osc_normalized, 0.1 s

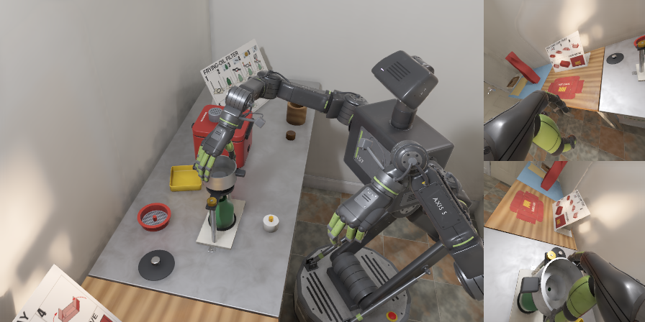R 574 -112 251, 0 1 -100, 89 46 0, 96, tips 15 -12 123, 21 110 121, 4 108 126, -12 104 123, -28 103 103. L 402 310 350, 1 0 -100, -99 -15 -1, 44, tips 15 -17 124, 23 -77 125, 6 -76 125, -10 -41 66, -22 -40 59. Base. Camera 820 763 1049, -26 -72 -65, -94 34 0

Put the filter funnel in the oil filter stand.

[0.000, 0.001, -0.017, 0.000, 0.000, 0.000, -0.90, 0.000, 0.000, 0.000, 0.000, 0.000, 0.000, 0.000, 0.000, 0.000, 0.000, 0.000, 0.000, 0.000, 0.000, 0.000, 0.000, 0.000, 0.000, 0.000, 0.000, 0.000, 0.07, 0.000, 0.000, 0.000, 0.000, 0.000, 0.000, 0.000, 0.000, 0.000, 0.000, 0.000, 0.000, 0.000, 0.000, 0.000, 0.000, 0.000, 0.000]
